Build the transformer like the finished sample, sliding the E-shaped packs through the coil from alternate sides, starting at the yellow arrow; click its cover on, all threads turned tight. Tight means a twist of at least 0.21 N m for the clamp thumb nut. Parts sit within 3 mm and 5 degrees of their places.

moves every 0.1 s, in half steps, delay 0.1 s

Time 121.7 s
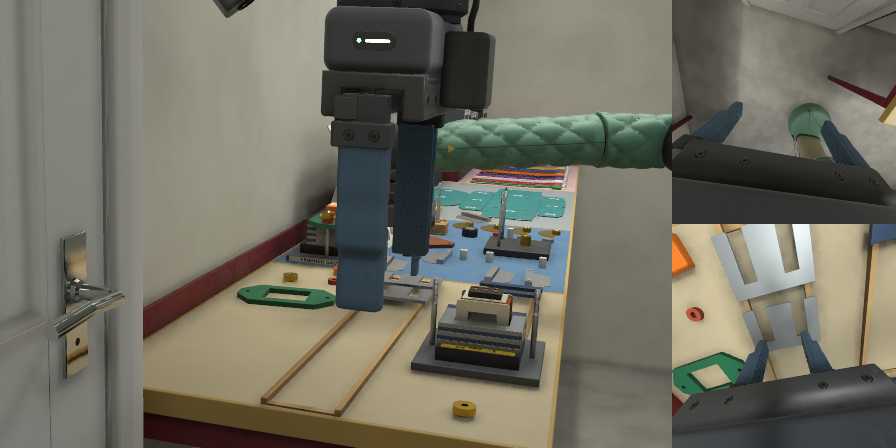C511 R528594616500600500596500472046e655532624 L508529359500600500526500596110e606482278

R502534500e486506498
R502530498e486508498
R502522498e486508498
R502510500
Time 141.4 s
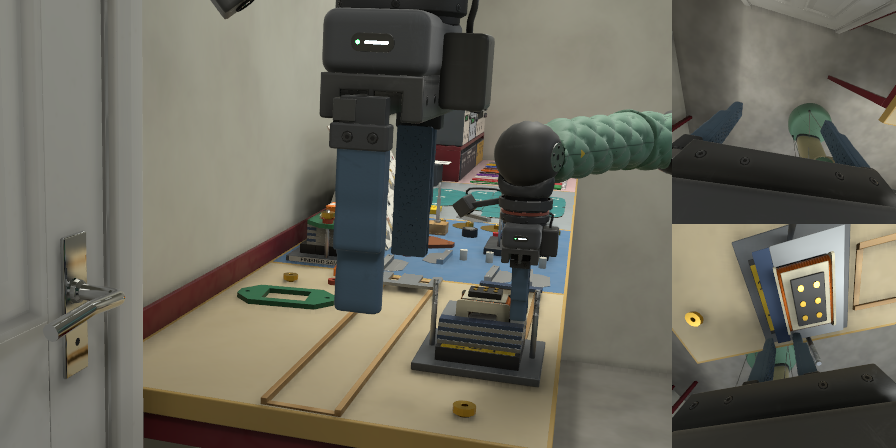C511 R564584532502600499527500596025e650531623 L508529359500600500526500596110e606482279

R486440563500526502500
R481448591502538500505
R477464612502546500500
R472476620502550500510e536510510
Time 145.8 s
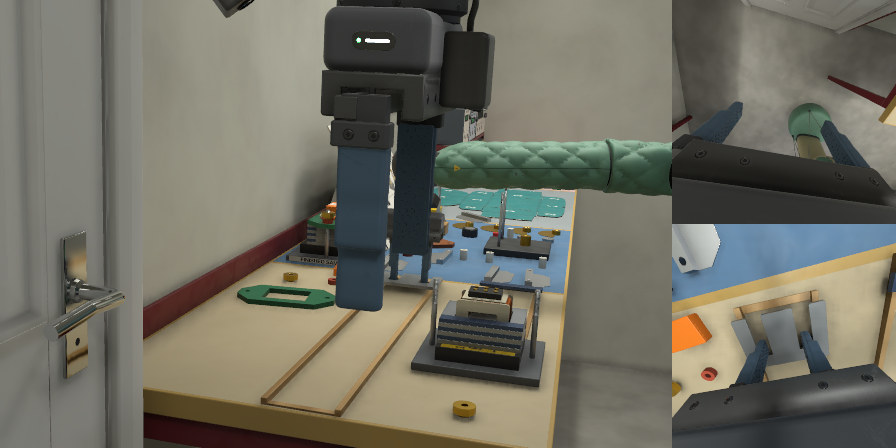C511 R535604639500600500596500473046e662544628 L508529359500600500526500596110e606482279

R502494498500500500460
R502496498500500500460
R502496498500500500460
R502496498500500500490
R502496498500500500490
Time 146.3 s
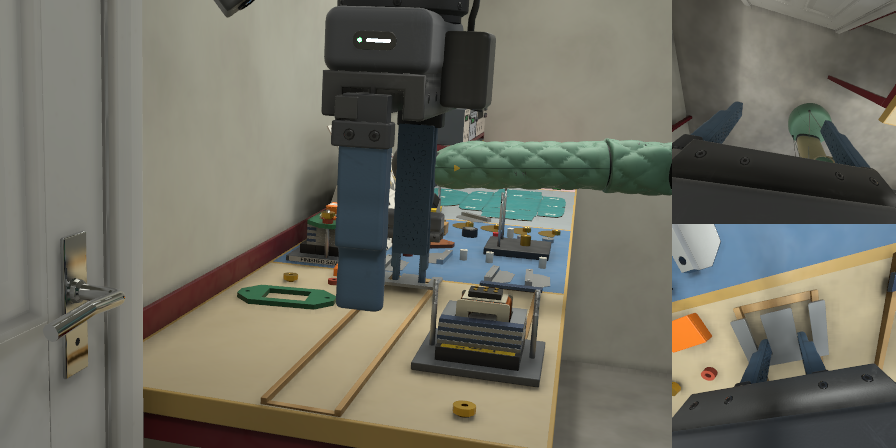C511 R535603639500600500596500473037e662544628 L508529359500600500526500596110e606482279

R502496498500500500490
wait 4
R502482498
R501466494e489484496
R503444481
R506428462
R509422432
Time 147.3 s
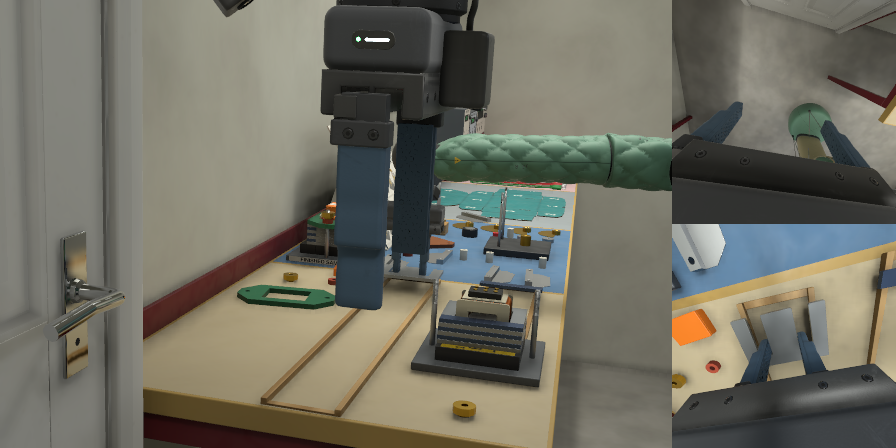C511 R535598638500600500596500473037e662542628 L508529359500600500526500596110e606482278

R510426405
R511436387e493478495
R511444376e489474494
R513452374e487478494
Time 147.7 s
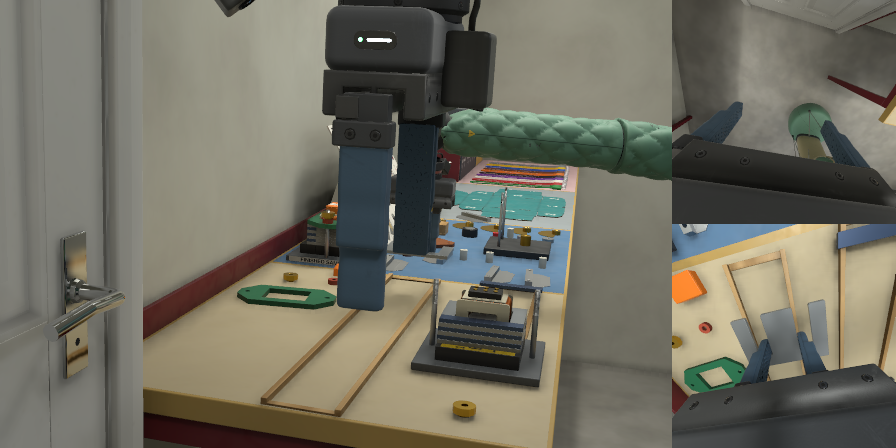C511 R537584620500600500596501473037e664538627 L508529359500600500526500597110e606482278

R515458374e479480494
R514464370e474478492
R514468370e468474489
R514472370e463474488
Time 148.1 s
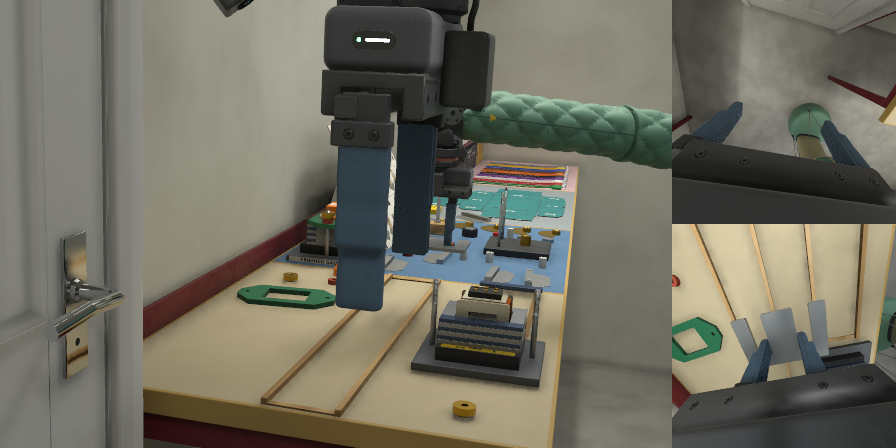C511 R541575593500600501596500473037e662533626 L508529359500600500526500596110e606482278

R514476370e455474485
R514484368e451474484
R514488366e444472481
R514496370e439472478
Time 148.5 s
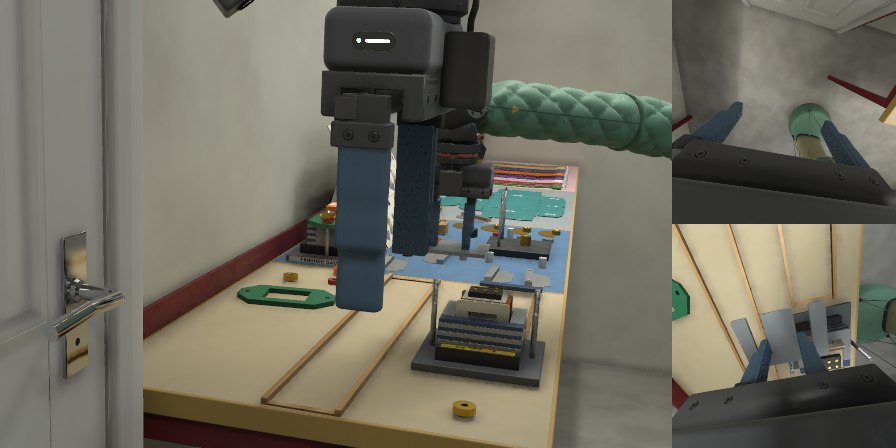C511 R544571569500600501596500473037e656528624 L508529359500600500526500596110e606482279

R516504365e435470475
R515518372e431476473
R512532382e431482473
R510548415
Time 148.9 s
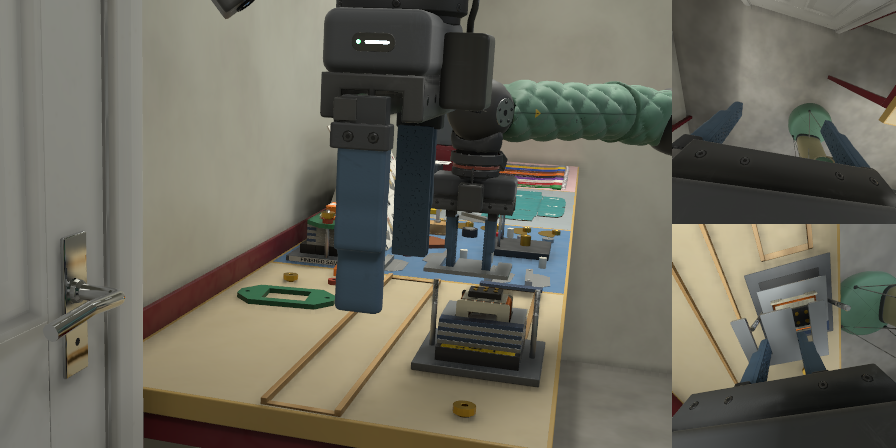C511 R547573538500600501596500473037e644522619 L508529359500600500526500596110e606482279

R509558446
R506552475
R505538491
R502516500
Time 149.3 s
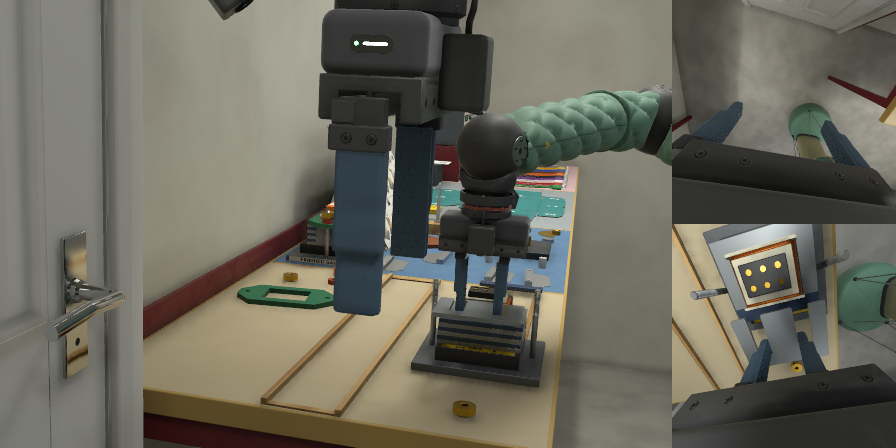C511 R549584525500600500596500473037e636522616 L508529359500600500526500596110e606482279

R502502500
hold
hold
hold
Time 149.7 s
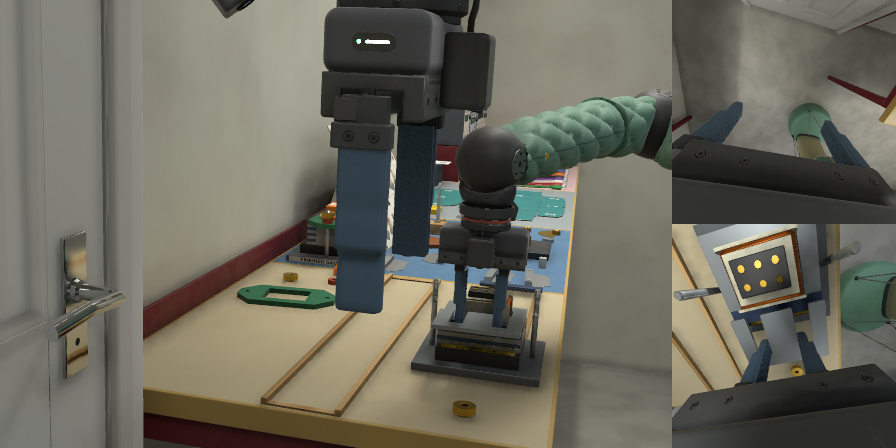C511 R549587524500600500596500473037e635524616 L508529359500600500526500596110e606482278

hold
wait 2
R503496504
R503496506
hold
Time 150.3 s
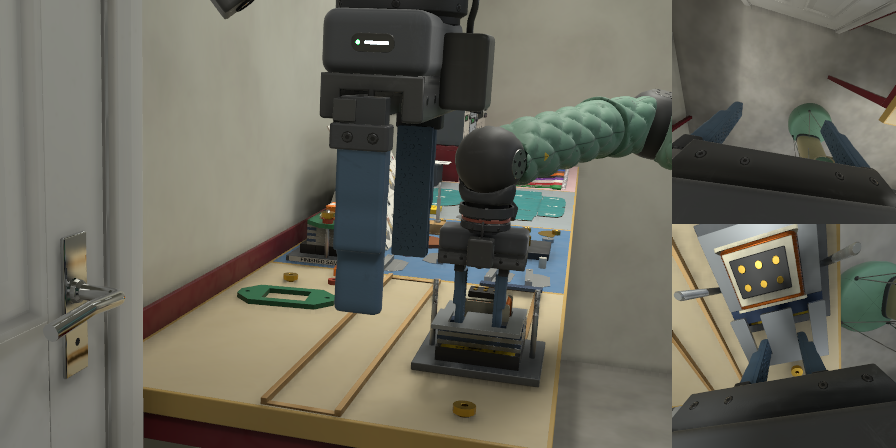C511 R549587525500600500596500473037e635524616 L508529359500600500526500596110e606482278

hold
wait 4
R505500505
R506504509
R506502513
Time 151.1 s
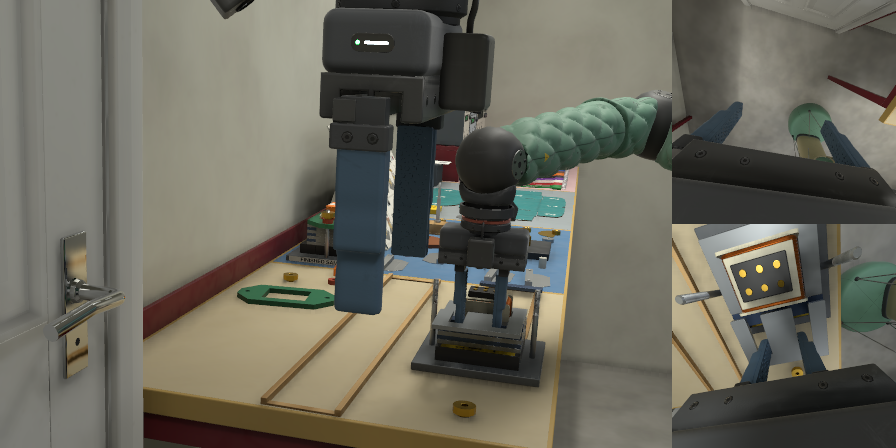C511 R549588526500600500596500473037e636524617 L508529359500600500526500596110e606482278

R507498517
R510496525
R512496532
R512496532502500500500e520504509
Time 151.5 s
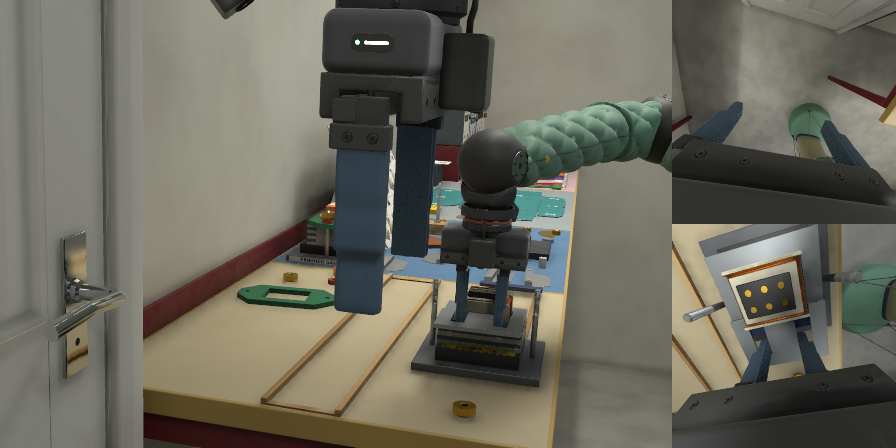C511 R550588529500600500596500473037e639526618 L508529359500600500526500596110e606482278

R511496529e515502506
R507494517
hold
hold
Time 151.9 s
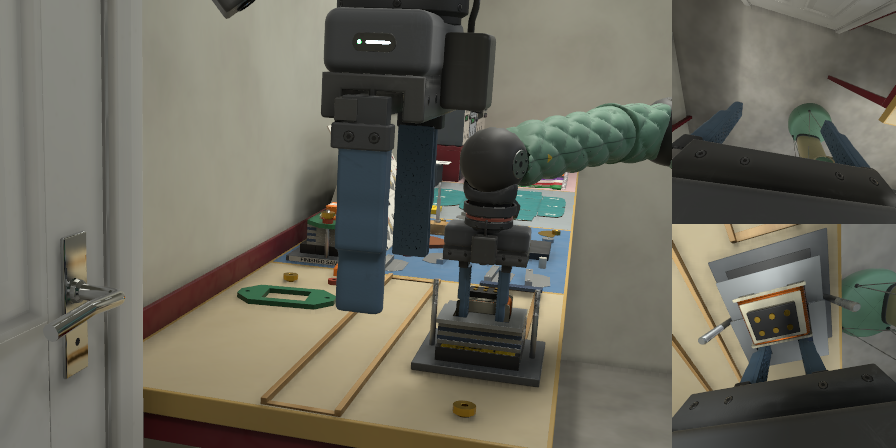C511 R552588535500600501596500473037e644527620 L508529359500600500526500597110e606482278

R502496500
R502498500500500500510
R502498500500500500508
hold
hold
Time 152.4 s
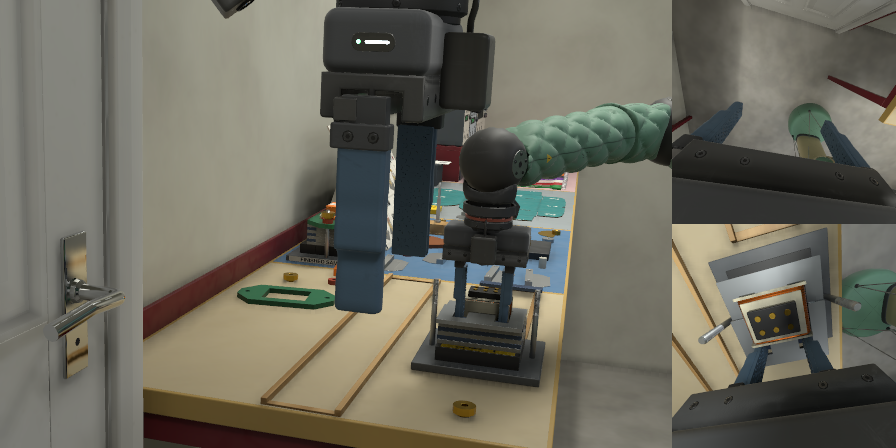C511 R551588535500600501596500473048e644527620 L508529359500600500526500596110e606482279

R502496502
R502486502
R502478498
R497480482
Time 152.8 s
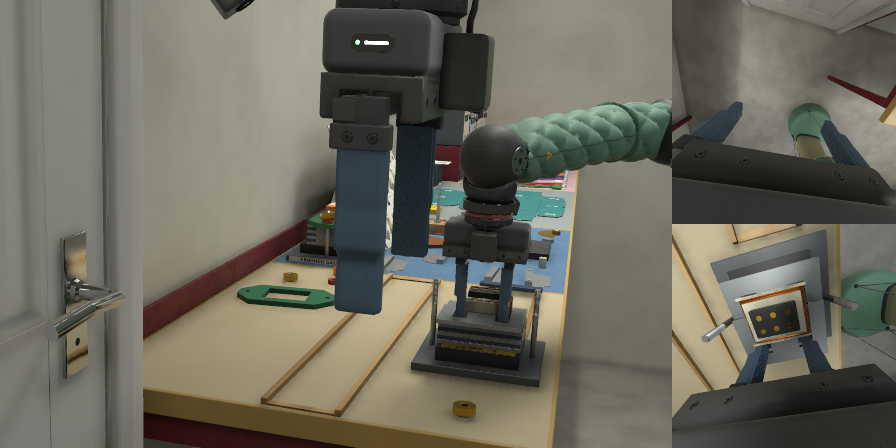C511 R551586535500600501596500473045e644526620 L508529359500600500526500596110e606482279

R492490463
R487498447
R484504444e443484475
R489516461e456492481
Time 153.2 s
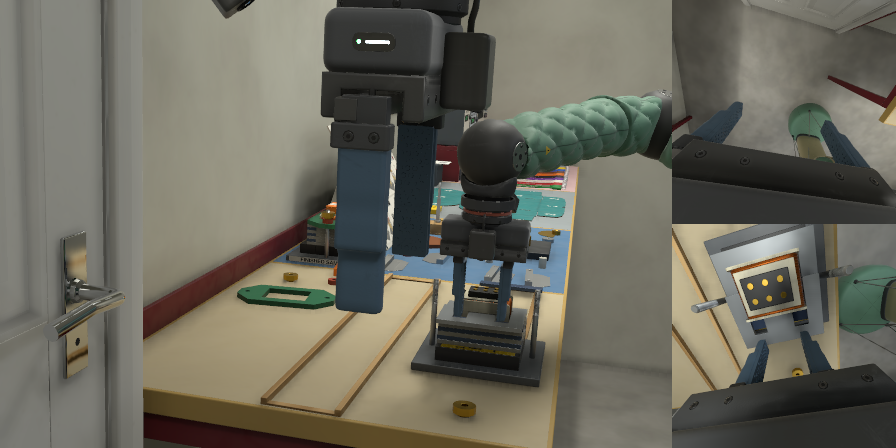C511 R549585526500600501596500473045e638524617 L508529359500600500526500597110e606482279

R500524486e479506494
R508518509e499514504
R510504525e514512510
R511498531e518512511
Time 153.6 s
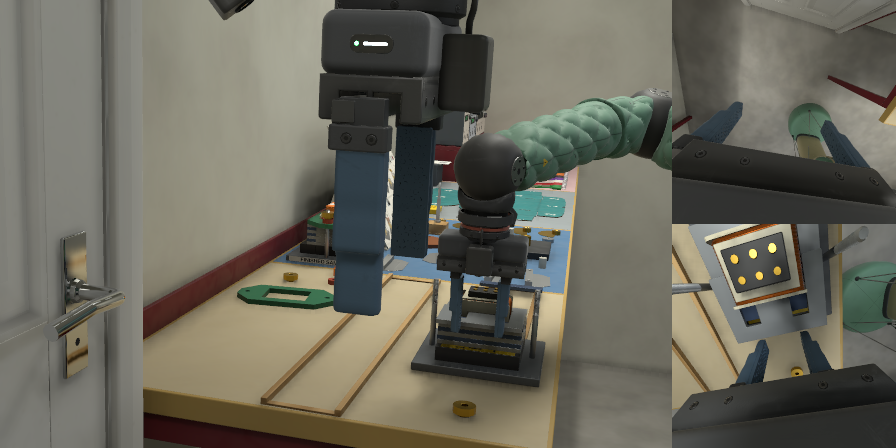C511 R549589524500600501596500473045e634523616 L508529359500600500526500596110e606482279

R511498531e518514511
R508498525e516508509
R507498519
R506498509
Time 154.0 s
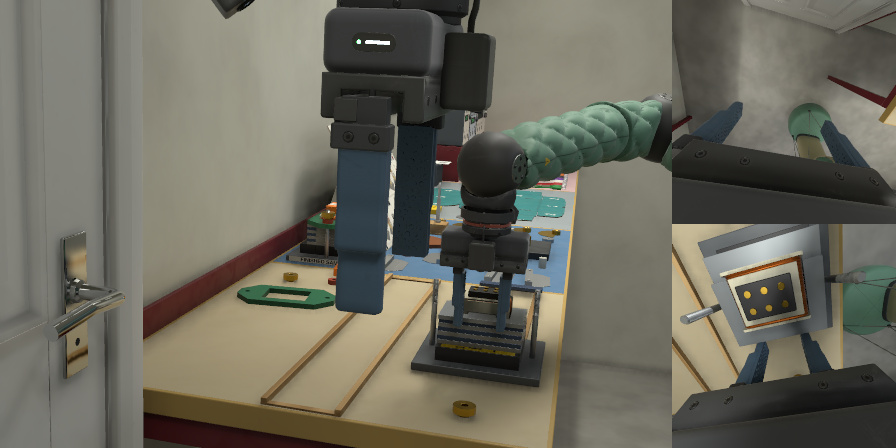C511 R550589530500600501596500473045e639525618 L508529359500600500526500597110e606482278

R503498504
hold
hold
R501490496
R501482492
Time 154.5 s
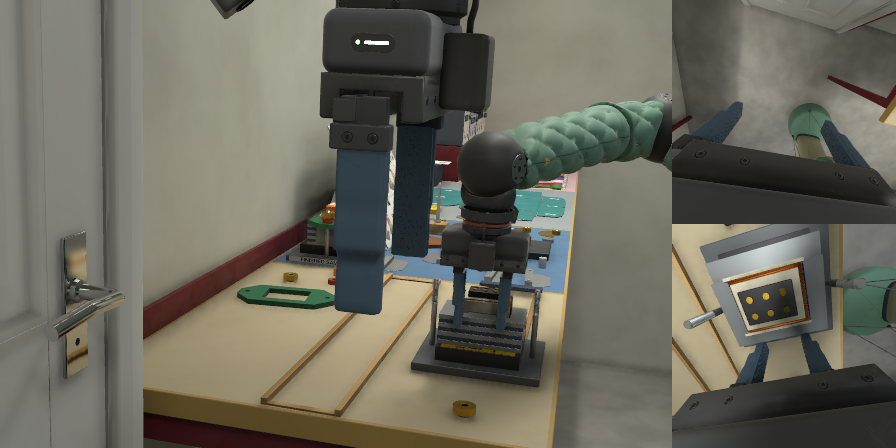C511 R550589530500600501596500473045e640526619 L508529359500600500526500596110e606482279

R501474494
R503468504
R510452521500492500500
R519442537498484500500
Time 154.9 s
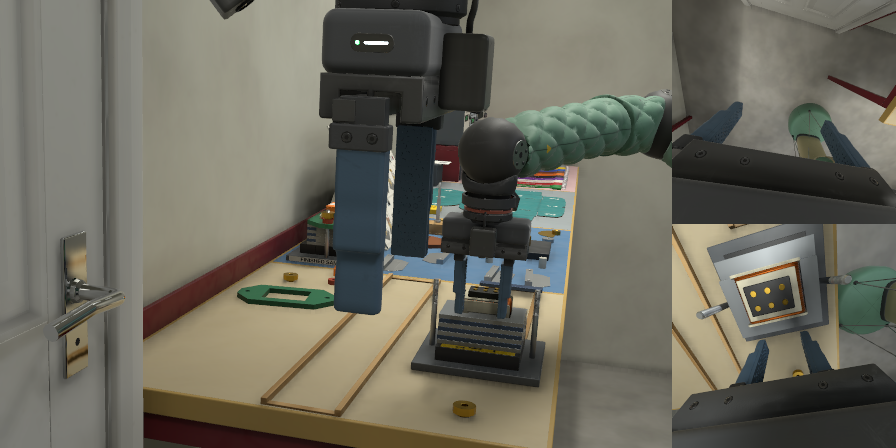C511 R550585529500600501596500473045e640524618 L508529359500600500526500596110e606482279

R532442566498472502500e562508520
R544452590500462502500e582520527
R551466607500456500500e590536529
R552480613500454498494e590546527
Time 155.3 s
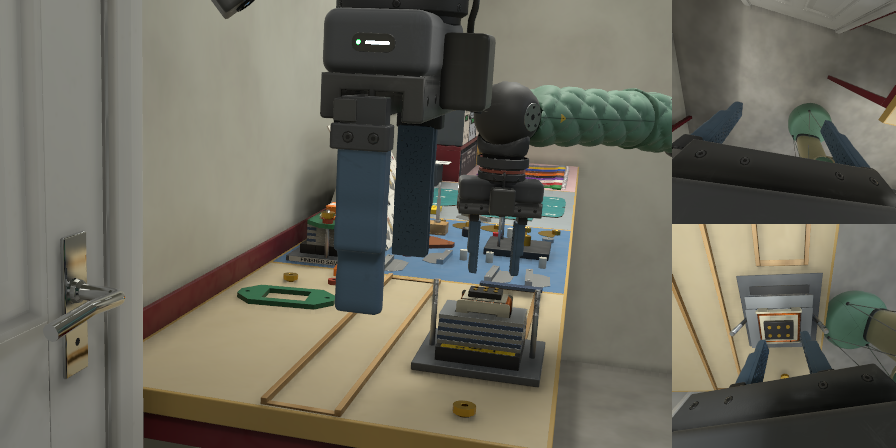C511 R556573542499600500600501493045e654526623 L508529359500600500526500596110e606482279

R552490617502452500500e591550523
R554494616502450500500e592550519
R554500613500450500500
R554506615500450500500
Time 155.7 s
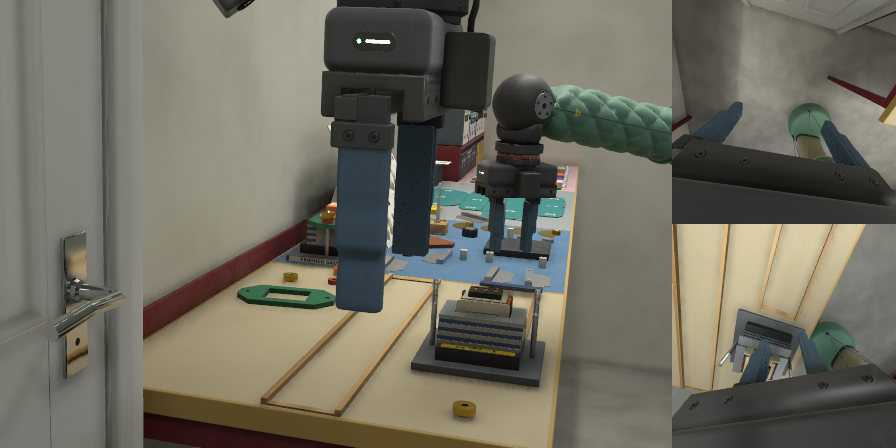C511 R567571570499600500595501532039e675536628 L508529359500600500526500597110e606482279

R552510615502452500500
R552514613502452500493
R552516613502452500500
R554522615502450500500
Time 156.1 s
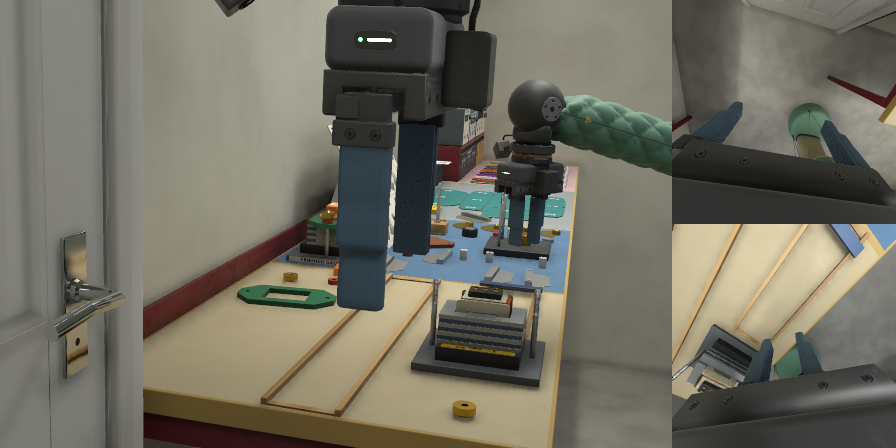C511 R578574595499600500577501563032e694548630 L508529359500600500526500597110e606482279

R552526613502450500500
R551528609500452500500
R547534599500456500500
R541538588502460502500
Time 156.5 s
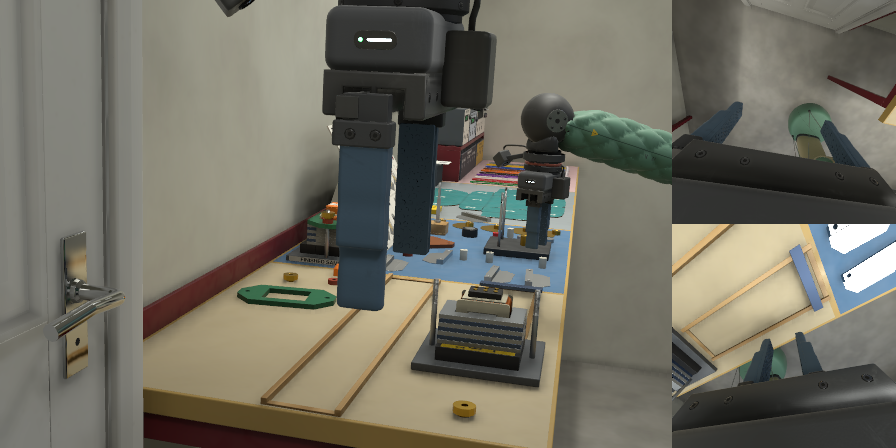C511 R587579617500600499554501584032e709558628 L508529359500600500526500596110e606482279

R532542570502468502500
R522544547502478500500
R512540524502488500500
R505528505e500510500 Le491496508
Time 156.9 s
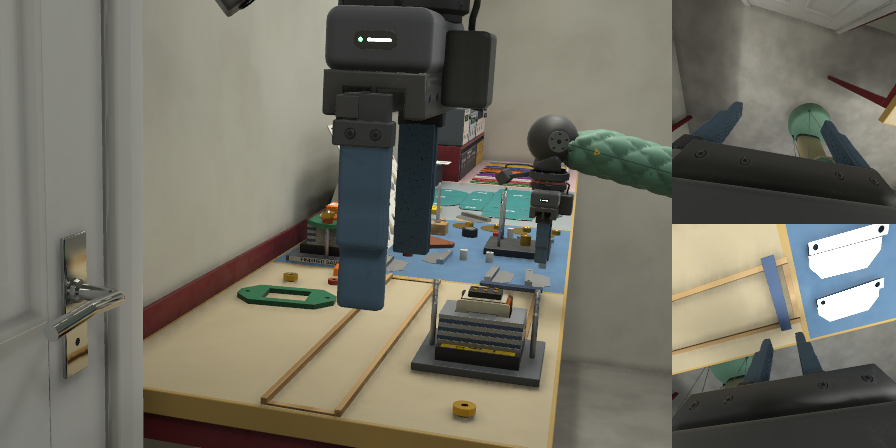C511 R594590633500600500531501595032e717562627 L508529359500600500526500597110e606482279

R502514500
hold
hold
hold
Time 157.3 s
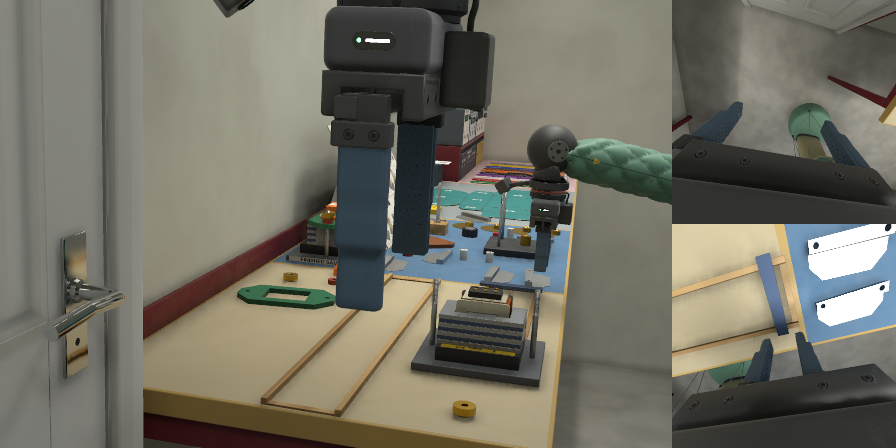C511 R595593634499600500531500595032e719564626 L508529359500600500526500596110e606482279

hold
hold
R501496496
R499496494
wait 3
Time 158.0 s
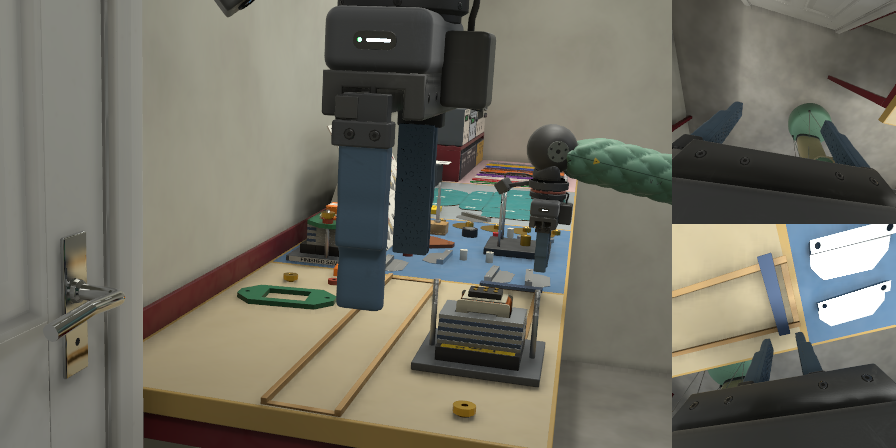C511 R594593634499600500531500595032e718564626 L508529359500600500526500596110e606482279

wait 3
R501506496
R501520496
R502530498
R502534498
R502530498
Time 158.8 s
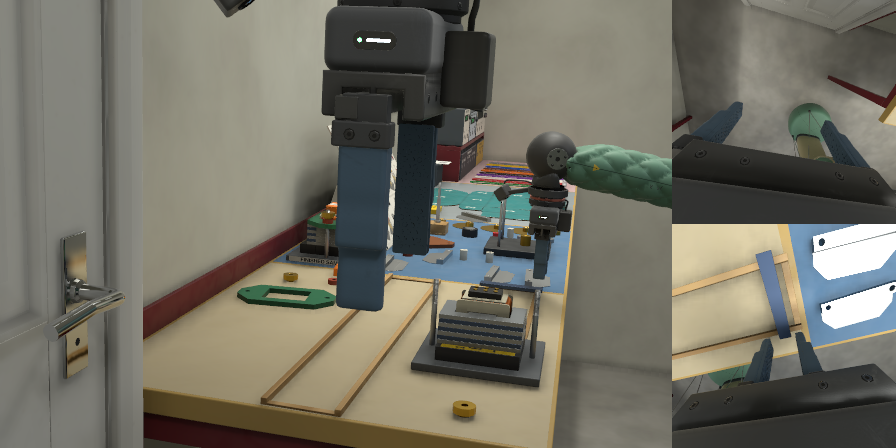C511 R594597633499600500531500595032e719564626 L508529359500600500526500596110e606482279

R502522498
R502510498500500500500
hold
hold
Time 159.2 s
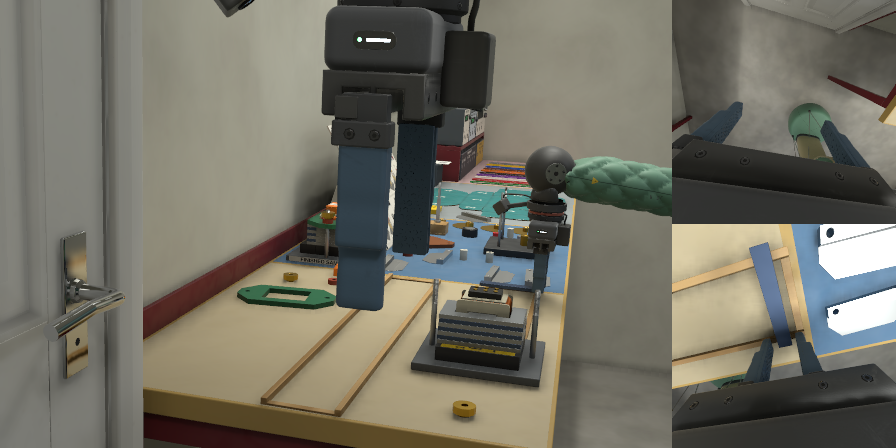C511 R594603633500600500531500595032e720565626 L508529359500600500526500596110e606482279

R502496498500500500467
hold
hold
hold
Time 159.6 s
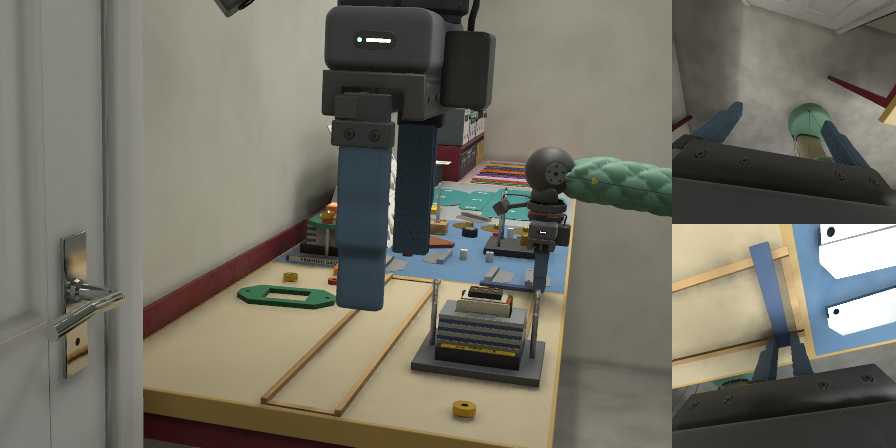C511 R594603633500600500530500595018e720565626 L508529359500600500526500596110e606482279

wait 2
R502482498
R499466496
R495450483
R490444463
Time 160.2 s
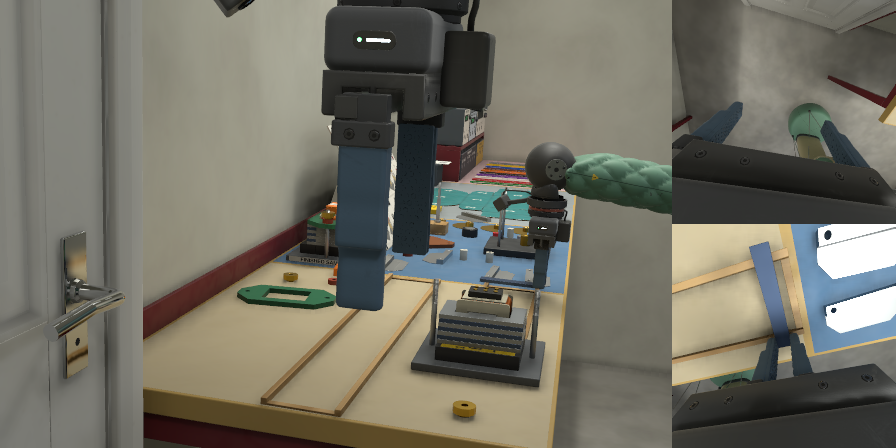C511 R594600633500600500531501595018e719564626 L508529359500600500526500596110e606482279

R481440436500498500500
R473444411
R465448392
R464456386500498498500
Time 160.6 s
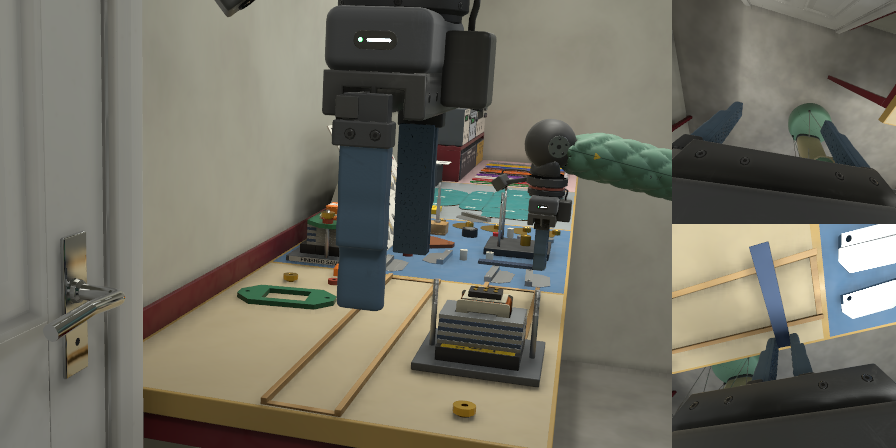C511 R590589621500600500530500595018e714561628 L508529359500600500526500597110e606482279

R463460380
R463462379e426454509
R463466379498500500500e424448507
R463466380498498500500e417448504
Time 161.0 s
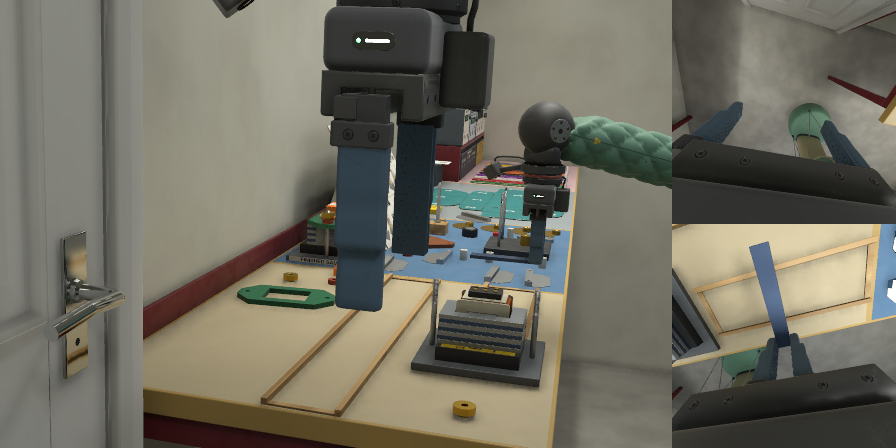C511 R583581596501600500529500596018e701553630 L508529359500600500526500596110e606482279

R463472380e413446501
R461476381498498498500e406444498
R464482386e406448494
R468492396e413454491
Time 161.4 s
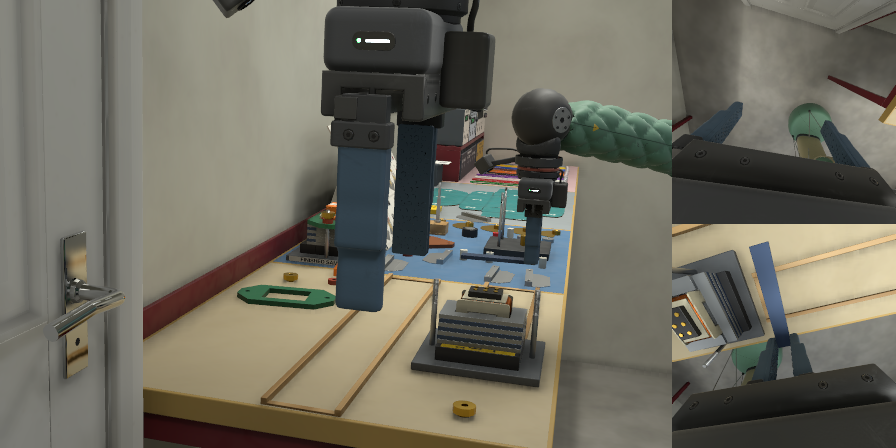C511 R575575571502600499528500596018e684542630 L508529359500600500526500596110e606482279

R476506419
R482518444
R493526471
R498526488
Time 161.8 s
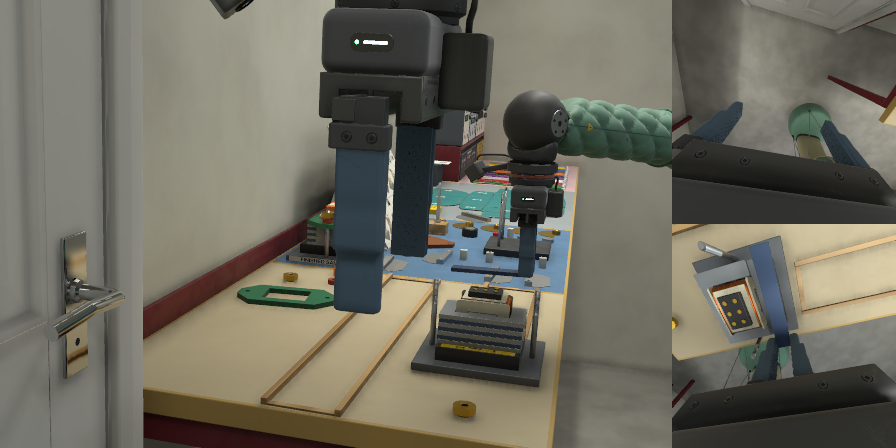C511 R570577553502600499527500596018e670535628 L508529359500600500526500596110e606482279

R502516498500498500500
R502504500
hold
hold
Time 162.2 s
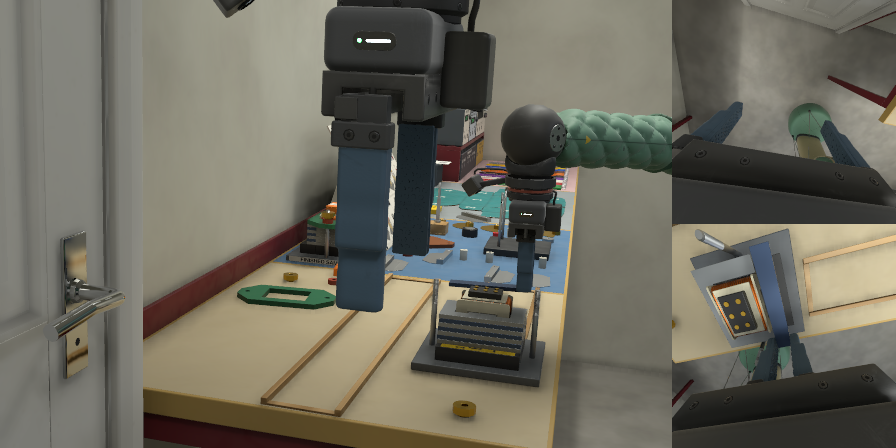C511 R569581551503600499526500596018e668536628 L508529359500600500526500597110e606482279

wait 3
R502498502
R503498504
hold
hold
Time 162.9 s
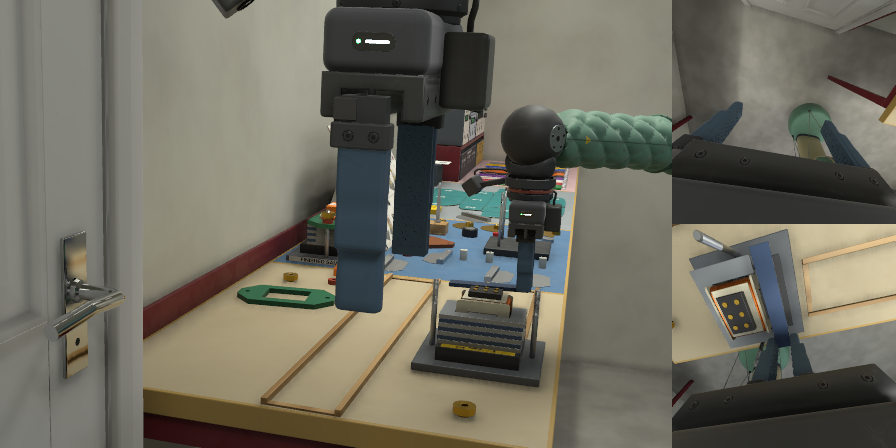C511 R569581552503600499526500596018e669536628 L508529359500600500526500596110e606482279

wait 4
R502504498
R501512496
R501516494
R501516494502500502500
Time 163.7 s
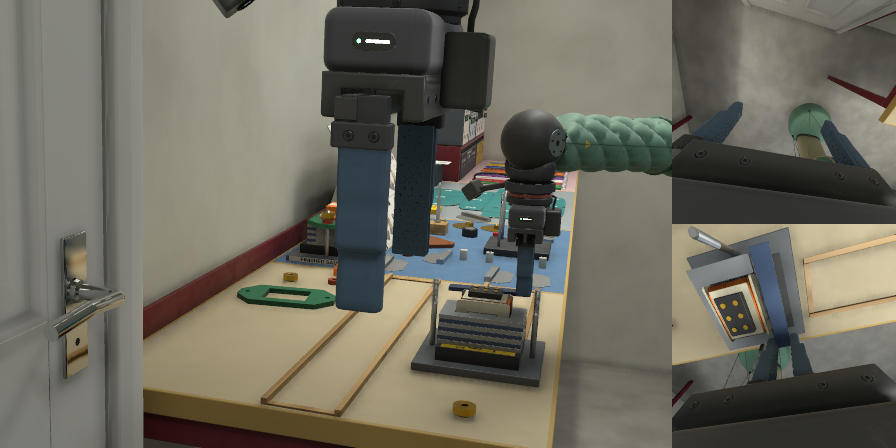C511 R569583551503600499527500596018e668537628 L508529359500600500526500596110e606482279

R501516496
R502512498
R501504496
hold
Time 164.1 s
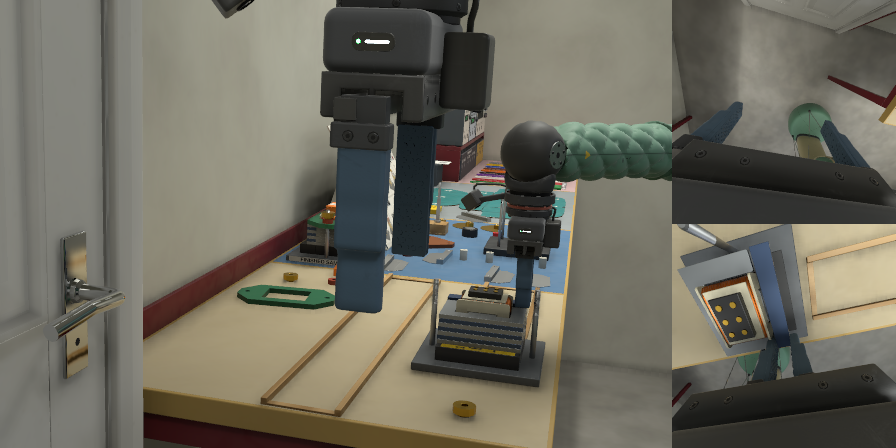C511 R569587550502600500527499596018e667538628 L508529359500600500526500596110e606482279

R501496496
R502498498500500500510
R502498500500500500507
hold
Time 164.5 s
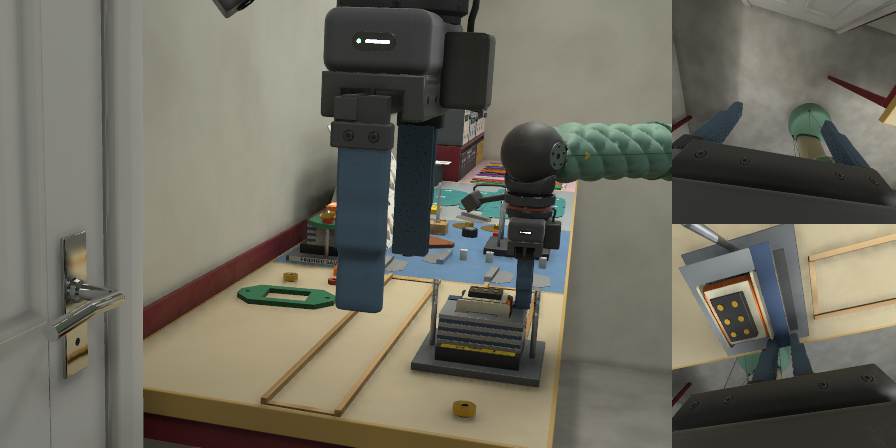C511 R569587550502600500526499596018e667538628 L508529359500600500526500596110e606482279

hold
hold
hold
R500484500
R496468503e491486497
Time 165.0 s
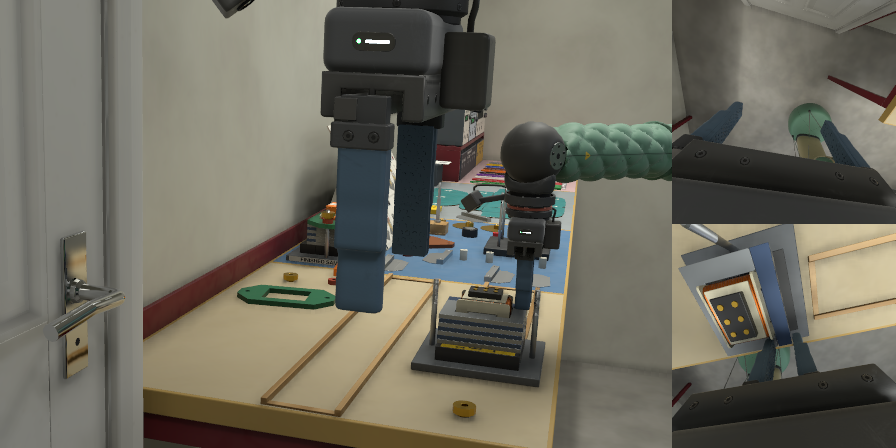C511 R569587550502600500526499596025e667538628 L508529359500600500526500596110e606482279

R482454513e485478494
R464452526500500500509e477480494
R437462547500498500500e464482492
R415474563500496502527e454484490
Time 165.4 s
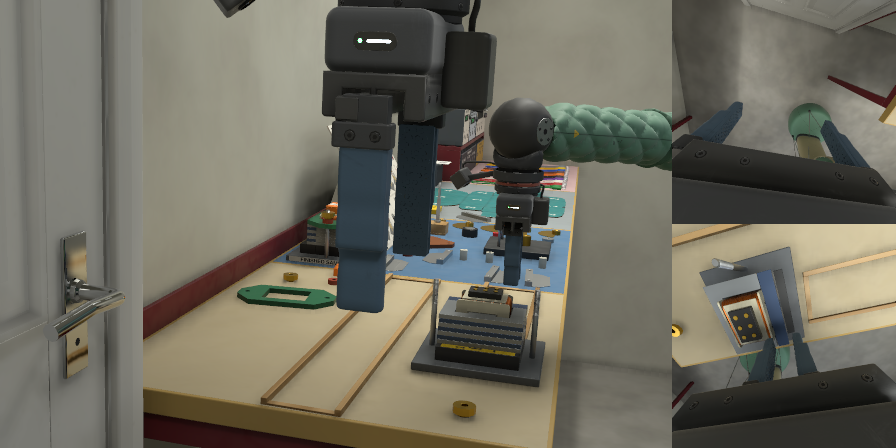C511 R563578554502600500526500596025e665534627 L508529359500600500526500597110e606482279

R403486573500496502500e443488487
R397496576500496502521e437492486
R394502579500496502500e433496485
R394506579502496502517e428496482
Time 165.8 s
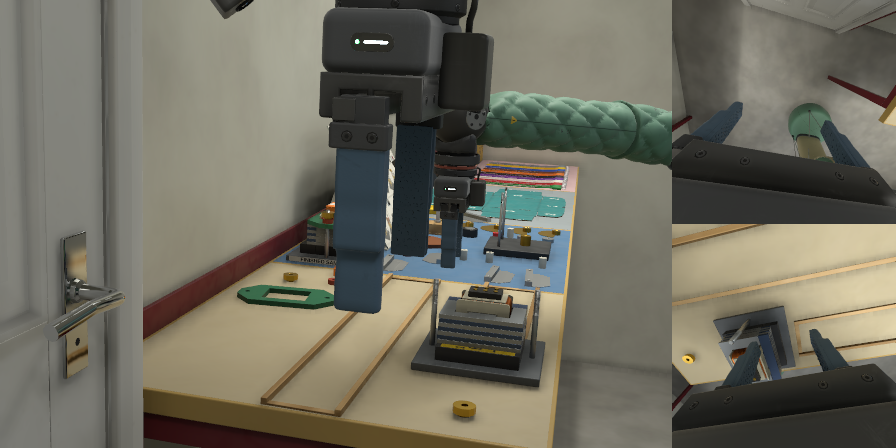C511 R544576567502600499524500597069e656531625 L508529359500600500526500596110e606482279

R396510579502496502500e423496479
R395512577e423498477
R397514576501496504500e418500473
R397518576503496504517
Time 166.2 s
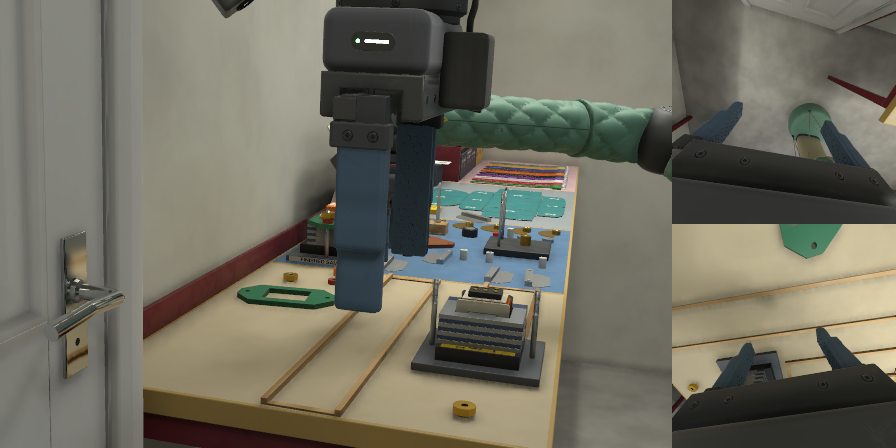C511 R518578585502600499521500598086e641530620 L508529359500600500526500596110e606482279

R396520579503496504500
R397524576
R401528574500496502500
R408534568502496502500e400518450
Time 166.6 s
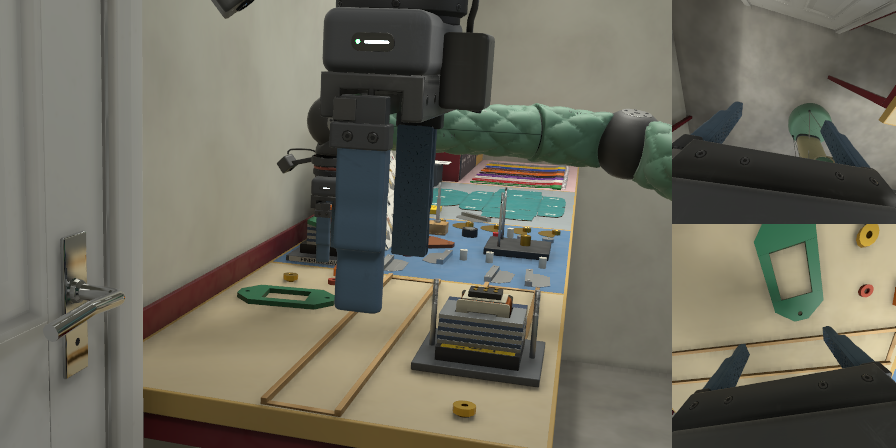C511 R496583601501600499518500598103e625532614 L508529359500600500526500596110e606482278

R428540555
R452542537503498504500
R475540520
R493534509
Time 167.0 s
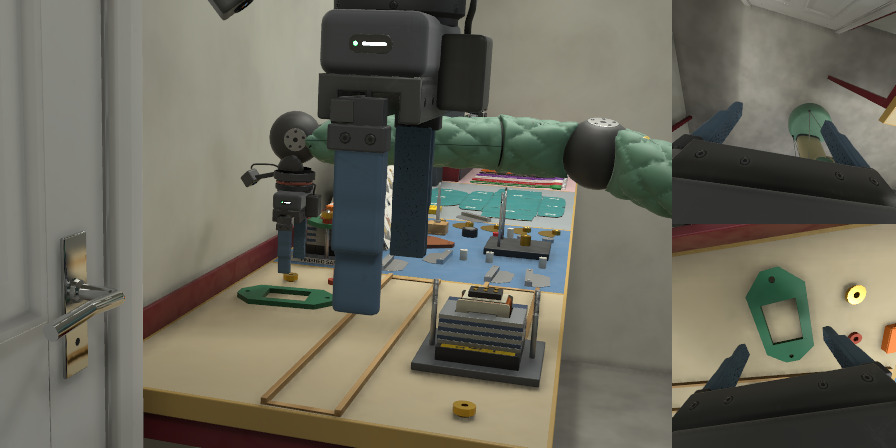C511 R481592611500600500516500599103e610536606 L508529359500600500526500596110e607482278

R500518502
R502506500500500500500
hold
hold
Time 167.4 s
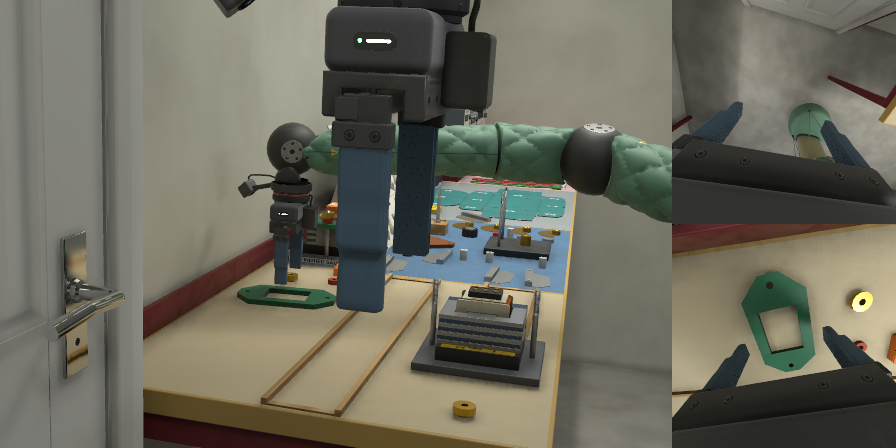C511 R481596612500600500516500599103e609538606 L508529359500600500526500597110e607482278

hold
R502510498
R502524498
R502532498
R500530498
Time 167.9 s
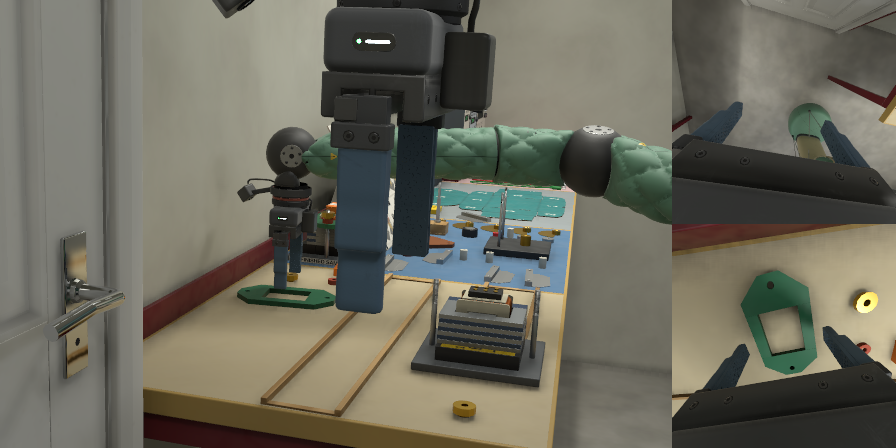C511 R481598611500600500516500599103e608539606 L508529359500600500526500596110e607482278

R502528498
R502524500
hold
R502500500
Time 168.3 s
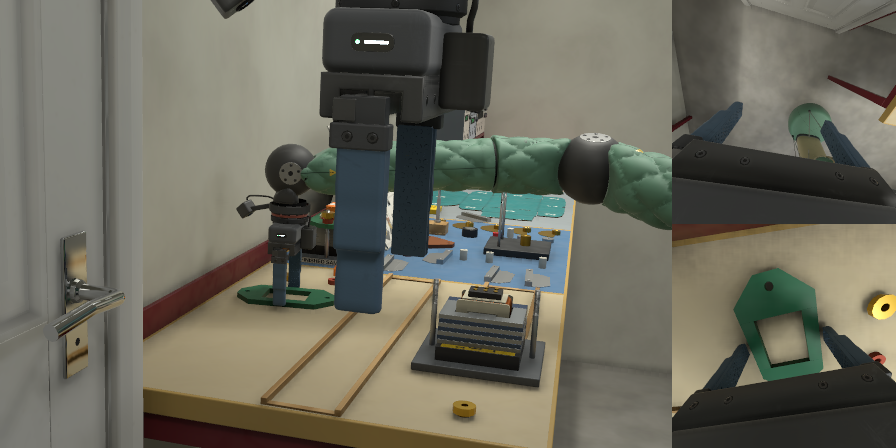C511 R480605611500600500516500599103e608542606 L508529359500600500526500596110e607482278

R504496499498500500460
R504496499498500500460
R502496500500500500460
R502498500500500500460
